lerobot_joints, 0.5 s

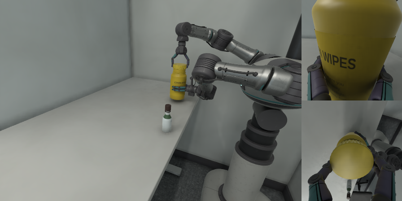R joints 118 11 75 56 -62 -98 -154, 409 -71 200, 0 0 -100, -95 -31 -1, 63, tips 0 -38 96, 8 37 97, -8 36 97. L joints 97 -6 52 100 3 88 40, 410 -73 85, 97 -23 -5, -23 -97 0, 76, tips 0 44 97, 8 -43 97, -8 -43 97. Torso joints 188. Camera 206 709 336, 39 -83 -39, -90 -43 2
{"right_j1.pos": 118.4, "right_j2.pos": 10.7, "right_j3.pos": 75.0, "right_j4.pos": 55.6, "right_j5.pos": -61.9, "right_j6.pos": -98.1, "right_j7.pos": -154.4, "right_grip.pos": 76, "right_thumb_x.pos": 0.0, "right_thumb_y.pos": -37.9, "right_thumb_z.pos": 95.9, "right_index_x.pos": 7.6, "right_index_y.pos": 36.9, "right_index_z.pos": 96.9, "right_middle_x.pos": -7.6, "right_middle_y.pos": 36.4, "right_middle_z.pos": 96.7, "left_j1.pos": 97.4, "left_j2.pos": -5.7, "left_j3.pos": 51.8, "left_j4.pos": 100.3, "left_j5.pos": 3.1, "left_j6.pos": 87.8, "left_j7.pos": 39.5, "left_grip.pos": 91, "left_thumb_x.pos": 0.0, "left_thumb_y.pos": 43.9, "left_thumb_z.pos": 96.9, "left_index_x.pos": 7.6, "left_index_y.pos": -43.1, "left_index_z.pos": 96.6, "left_middle_x.pos": -7.6, "left_middle_y.pos": -42.8, "left_middle_z.pos": 96.7, "t1.pos": 188.0}

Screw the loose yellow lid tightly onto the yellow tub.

{"right_j1.pos": 118.7, "right_j2.pos": 10.0, "right_j3.pos": 75.0, "right_j4.pos": 54.4, "right_j5.pos": -61.6, "right_j6.pos": -98.7, "right_j7.pos": -155.0, "right_grip.pos": 58, "right_thumb_x.pos": 0.0, "right_thumb_y.pos": -4.9, "right_thumb_z.pos": 90.9, "right_index_x.pos": 7.6, "right_index_y.pos": 10.5, "right_index_z.pos": 94.4, "right_middle_x.pos": -7.6, "right_middle_y.pos": 12.4, "right_middle_z.pos": 94.2, "left_j1.pos": 97.5, "left_j2.pos": -5.7, "left_j3.pos": 51.8, "left_j4.pos": 100.4, "left_j5.pos": 3.1, "left_j6.pos": 87.8, "left_j7.pos": 39.5, "left_grip.pos": 73, "left_thumb_x.pos": 0.0, "left_thumb_y.pos": 6.9, "left_thumb_z.pos": 96.9, "left_index_x.pos": 7.6, "left_index_y.pos": -8.4, "left_index_z.pos": 94.6, "left_middle_x.pos": -7.6, "left_middle_y.pos": -2.8, "left_middle_z.pos": 92.7, "t1.pos": 188.1}
